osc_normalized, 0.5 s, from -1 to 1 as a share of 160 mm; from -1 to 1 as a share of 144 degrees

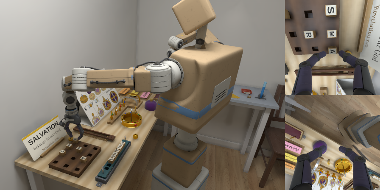R 323 -280 219, 0 0 -100, -77 63 0, 34, tips 0 -26 146, 0 25 147. L 462 399 69, 0 0 -100, 92 38 0, 34, tips 0 25 146, 0 -25 146. Base. Camera -356 808 725, 59 -69 -42, -75 -66 4

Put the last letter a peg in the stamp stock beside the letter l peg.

[0.000, 0.000, 0.000, 0.000, 0.000, 0.000, 0.46, 0.000, 0.000, 0.000, 0.000, 0.000, 0.000, 0.000, 0.006, -0.126, 0.000, 0.000, 0.000, 0.87, 0.000, -0.044, 0.003, 0.000, 0.045, 0.000, 0.000, 0.000, 0.000]
